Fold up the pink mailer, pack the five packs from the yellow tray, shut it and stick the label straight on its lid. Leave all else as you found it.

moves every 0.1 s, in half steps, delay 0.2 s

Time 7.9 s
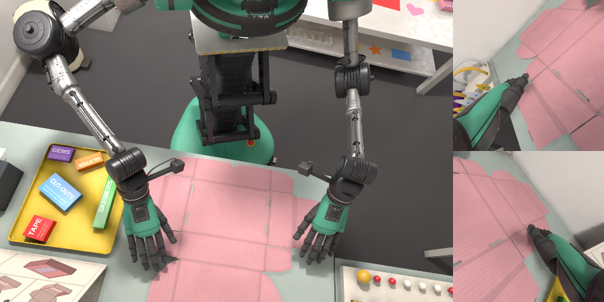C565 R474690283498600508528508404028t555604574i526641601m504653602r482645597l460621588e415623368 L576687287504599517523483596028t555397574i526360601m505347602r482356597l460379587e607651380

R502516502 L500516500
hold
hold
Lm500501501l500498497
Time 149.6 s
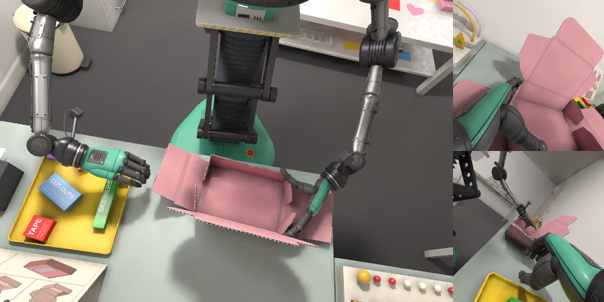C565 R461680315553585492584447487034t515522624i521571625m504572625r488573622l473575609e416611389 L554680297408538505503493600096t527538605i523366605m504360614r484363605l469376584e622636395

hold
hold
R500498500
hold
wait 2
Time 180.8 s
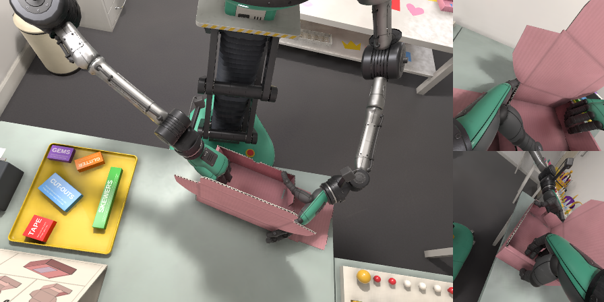C565 R510683319495600502593505464030t515528625i521573625m504573626r488569622l473569609e425601368 L550681296412538527523485596096t518537605i524371610m504359613r484364606l465380590e620633382

R498512500505502512500t501509497i500494499m500496499r500497499
R498512498505500512500r500497499
R496514500507500512500i500495499m500496499l500499500
R494516500506500510500t501509498
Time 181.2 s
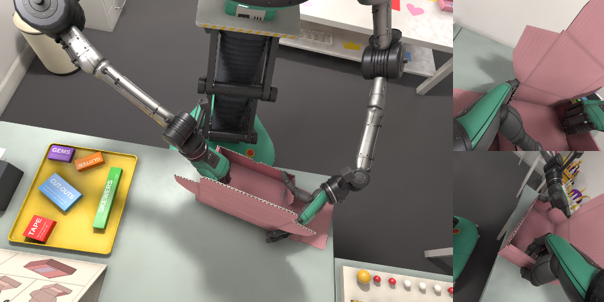C565 R509685319487599505592514464024t515531624i521571625m504571625r488569622l473569609e427602366 L550681296412538527523485596096t518537605i524371610m504359613r484364606l465380590e620633382

R494516500504500508500i500497500r500499500
Rm500497500
hold
hold
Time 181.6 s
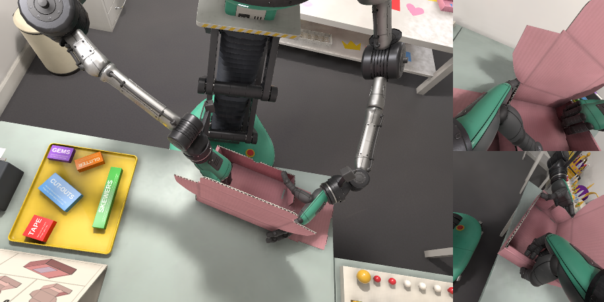C565 R510686319482598507592519465025t516530624i521569624m504570624r487568621l473568609e430602363 L550681296412538527523485596096t518537606i524371610m504359613r484364606l465380590e620633382

R490514502500502496500t501521493i499491498m500494499r500498500
R490514502498502490500t503535484i499483495m500490497r500496499
R488512503497500486500t505541478i499479493m501487496r501495499
R490510502497500486500t505539479r501494499
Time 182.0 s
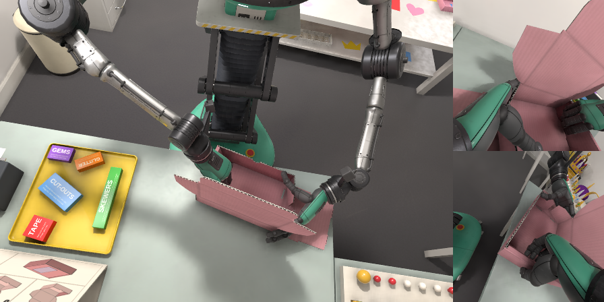C565 R509686319483598506592518464024t515531624i521569625m504571625r487568621l473568609e429602364 L550681296412538527523485596096t518537606i524371610m504359613r484364606l465380590e620633382

R494508500495500484500i500479493m501488496l500499500
R500504500493500482500t504532483r500494499
R504500498493500482500i499484494m500493498r500498500l500498500
R504498498493500482500i499483494r500497500
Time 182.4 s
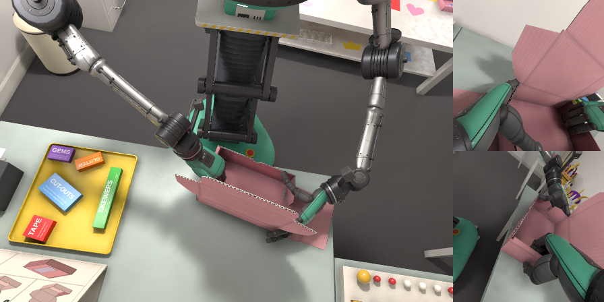C565 R507687320493600503593508464004t516543620i521561623m505563623r488563620l473568609e425602369 L550681296412538527523485596096t518537605i524371610m504359613r484364606l464380590e620633382

R504498500493500482500
R502498498493500482500m500492497r500496499
R502496500493500480500t504527485r500495498
R502496498493500480500r500494498
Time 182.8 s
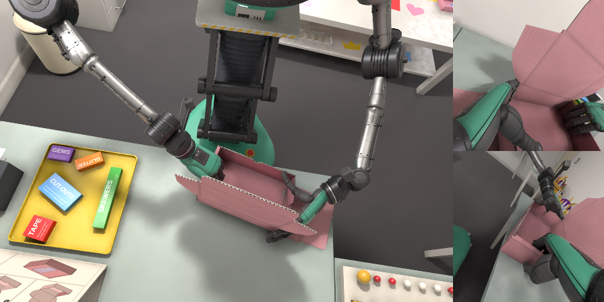C565 R507687320504600499593495464003t516544620i521562624m505563623r488563621l473566609e421603373 L550681296412538527523485596096t518537605i524371610m504359613r484364606l464380590e620633382

R502494498493500482500t504526486
R500494498491502482500e491506518 Li500495496
R500494498491502482500i499482492m500491495l500498500 Li500492494
R500494498493502482500 Li500491493
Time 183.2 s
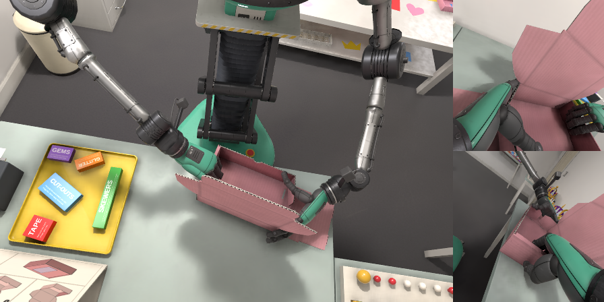C565 R507687320516598495592483465003t516544620i521562624m505563624r488563621l473566609e419605377 L550681296412538527523485596096t518537605i524371611m504359613r484364606l464380590e620633382

R498494498493500482500t503524487r501493497 Li500497498
R498494496493502484500 Li500503502
Li500505504
R498494496
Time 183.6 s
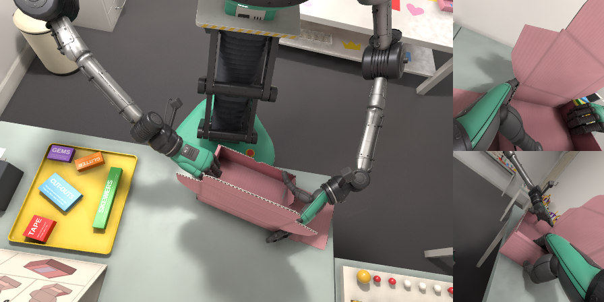C565 R507686320527596491589471466003t516544620i522562624m504562624r488563621l473567609e418608382 L550680296412538528524484596096t518537605i524363604m504359613r484364606l464380590e620633382

hold
R500494498498504494500
hold
Rt502524488i498483493l500496499
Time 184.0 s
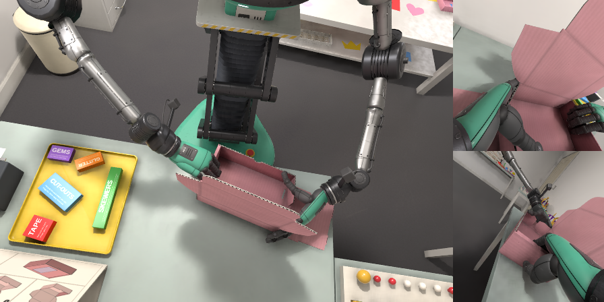C565 R507686320530595490589469467003t516544620i522562624m504562623r488563621l473568609e418609383 L550681296412538528524484596096t518537605i524367608m504359613r484364606l464380590e620633382

R500494496498504496500t501518492i498487495m500493497r500495498l500497500
R504494496500504502500t500506498i500496499m500498499r500498499l500499500
R506494496502504508500t500499500i501500500m500501500r500501500l500501500
R508494496505502512500i501501500m500501500l500502500
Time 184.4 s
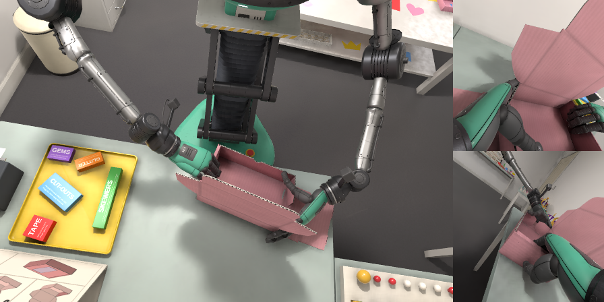C565 R507686320530595490589468466003t516543621i521562624m504562623r488563621l473567609e418609384 L550681296412538528524484596096t518537605i524367608m504359613r484364606l464380590e620633382

R510496498507502516500t500500499i500502500m500502500r500502500l500503500e506462458
R510496498507502520500t500500499i500503500m500503500r500503500l500503500
R510496496507500520500t500495500i500507501m500506501r500506500l500506500
R510496498507500520500t500487501i500508501m500507501r500507500
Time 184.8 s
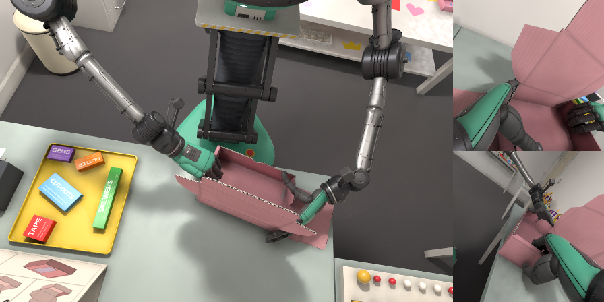C565 R507685319521597493591478465010t516538622i522563624m504563624r488564621l473569609e419604377 L550681296412538528523484596096t518537605i524367608m504359613r484364606l464380589e620633382

R508498498507500520500t500485502m500505501
R508500498507500520500i499502501l499500500
R506500496507500516500t500495501i499501500
R502500496504500510500
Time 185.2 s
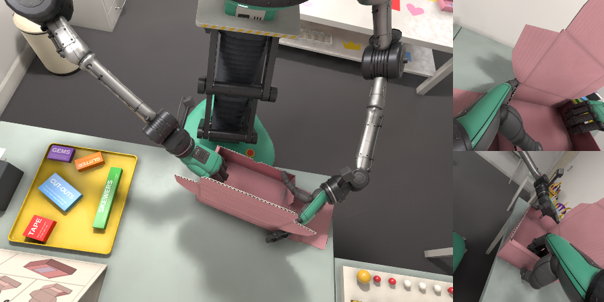C565 R509685319508600497593492464029t515527623i522571625m504571625r488571621l473575609e421599370 L550681296412538528523485596096t518537605i524367608m504359613r484364606l464380589e620633382

R500500498
R500500500
hold
Rt500503500i500498500m500498500r500498500l500497500
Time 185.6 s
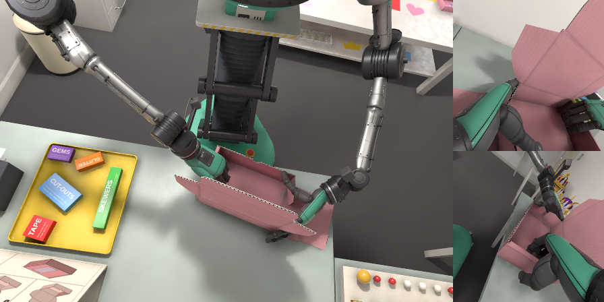C565 R509685319500600501593500464035t515521624i521572625m504571625r488572621l472574609e424598367 L550681296412538528523485596096t518537605i524367608m504359613r484364606l464380589e620633382

R500502500500500504500t500505500i500496500m500496500r500496500l500495500
R500504498502500508500i500496500l500495500
R502506498505500512500t500504500i500496500m500496500r500496500l500495500
R502506498505500512500t500503500i500496500m500496500r500496500l500495500
R502506500505500512500t500503500i500496500m500496500r500496500l500495500
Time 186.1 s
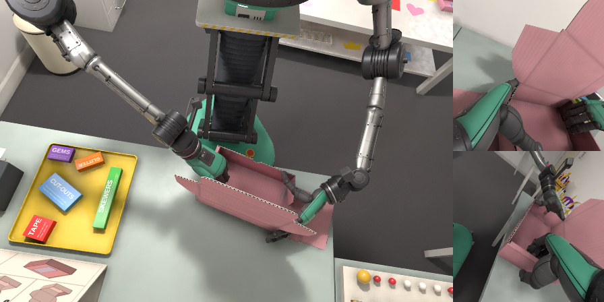C565 R509685319497600501593503464028t515525624i521568625m504568625r488569621l472570609e424598367 L550681296412538528523485596096t518537605i524367608m504359613r484364606l464380589e620633382

R500506500505500512500t499503500i500496500m500496500r500496500l500495500
R500506500505500512500t499503500i500496500m500496500r500496500l500495500
R500506498505500512500t500504500i500496500m500496500r500496500l500495500
R502506498504500510500t500504500i500496500m500496500r500496500l500495500
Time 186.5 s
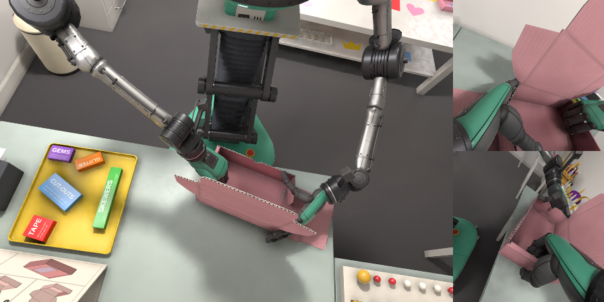C565 R509686319489599505593512464019t515529624i521564625m504563625r488564621l472564609e427598364 L550681296412538528523485596096t518537605i524367608m504359613r484364606l464380589e620633382

R502506498504500510500t500504500i500495500m500496500r500496500l500495500
Rt500504500i500495500m500496500r500496500l500494500
Rt500504500i500495500m500501500r500496500
R500500500t500502500i500499500m499500500r500495500l500499500
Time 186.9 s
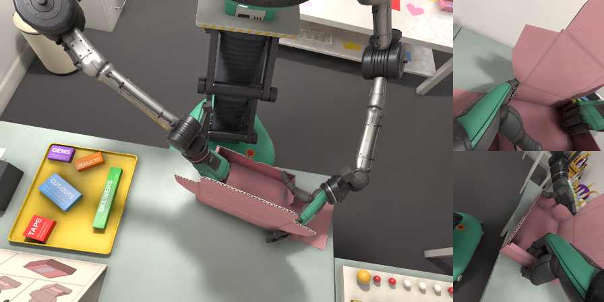C565 R508687319482598508591520464010t515533624i521559625m504558625r488559621l472558609e430598361 L550681296412538528523485596096t518537605i524367608m504359613r484364606l464380589e620633382

Rt500506498i500498498m500499499
Rt501513495i499494497m500497499r500499499
R498500500498500494500t503526488i499487494m501493497r500496498
R498500500495500488500t506538479i499480491m501490495r501494497
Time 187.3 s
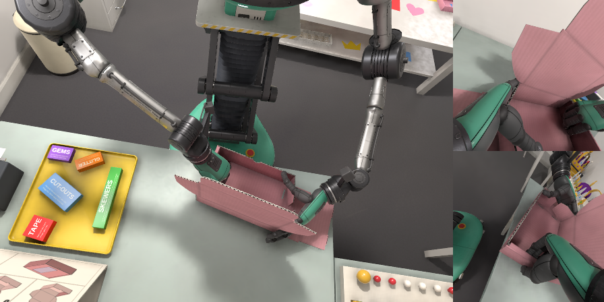C565 R509687319481598508591521465008t515534625i521557626m504558625r488556622l472554609e430598361 L550681296412538528523484596096t518537605i524367608m504359613r484364606l464380589e620633382

R498500500495500484500t506539477i499478490m501489495
R496498500493502484500t506539477i500478489m500489495l501497499
R496498500493502484500i503478489m500489495
R496500500493500482500
